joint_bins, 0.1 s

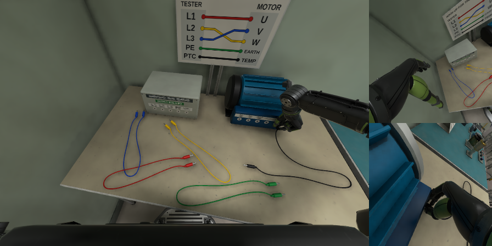R joints 85 61 -105 85 65 -83 132, 496 -466 59, 14 17 -98, -17 -97 -19, 10, tips 15 32 125, 25 57 126, 4 57 125, -10 43 56, -22 41 51. L joints 7 141 42 84 132 -93 27, 328 273 627, 0 0 -100, -100 0 0, 96, tips 15 12 123, 21 -106 124, 4 -106 125, -13 -107 122, -28 -104 102. Torso joints 475. Base. Head 0 52. Camera 98 -1 587, 62 0 -79, 0 -100 0

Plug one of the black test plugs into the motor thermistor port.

128 128 128 128 128 128 128 50 128 126 128 128 131 128 129 131 128 128 128 129 128 128 129 128 128 128 128 128 128 128 255 128 128 128 128 128 128 128 128 128 128 128 128 128 128 128 128 128 128 128 128 128
